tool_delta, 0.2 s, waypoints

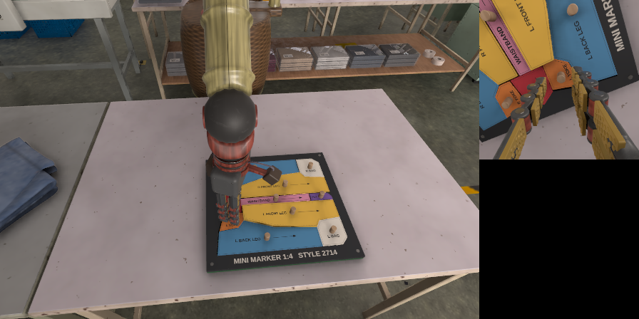R -12 528 305, 0 100 0, -30 0 -95, 35. Base. Camera 1401, 1 76 65, 100 -1 0

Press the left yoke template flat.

R498502505500501500500 B501499500
